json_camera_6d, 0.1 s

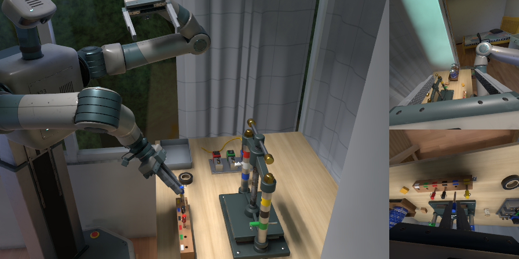R -57 212 1274, 62 73 28, 21 -50 84, 12. L -120 -306 1109, 32 78 -54, -95 24 -21, 128. Camera 1756, -1 -86 -52
{"right": {"position": [-0.057, 0.212, 1.274], "rotation": [-0.757, 0.464, 0.459, 0.206, -0.498, 0.842], "gripper": 0.012}, "left": {"position": [-0.120, -0.306, 1.109], "rotation": [0.034, -0.574, -0.818, -0.948, 0.241, -0.208], "gripper": 0.128}}

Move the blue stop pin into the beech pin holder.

{"right": {"position": [-0.057, 0.219, 1.277], "rotation": [-0.820, 0.377, 0.430, 0.205, -0.508, 0.836], "gripper": 0.000}, "left": {"position": [-0.120, -0.306, 1.109], "rotation": [0.033, -0.574, -0.819, -0.948, 0.242, -0.207], "gripper": 0.128}}
